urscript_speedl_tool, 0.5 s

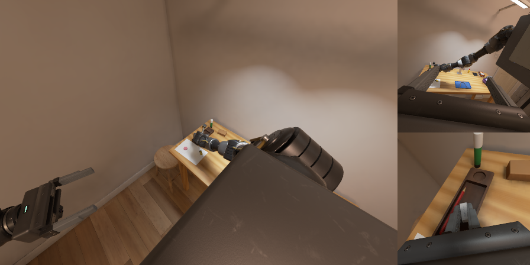R 27 806 716, 10 71 70, 99 0 -14, 16. L -294 362 132, 84 7 54, 54 -5 -84, 110. Camera 1629, 0 73 68, 100 0 0

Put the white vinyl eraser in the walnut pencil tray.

speedl(in_tool([0.001, -0.001, 0.000, 0.01, 0.00, 0.00]), a=5) # right
rq_move(183) # right
speedl(in_tool([0.000, 0.000, 0.000, 0.00, 0.00, 0.00]), a=5) # left
rq_move(0) # left
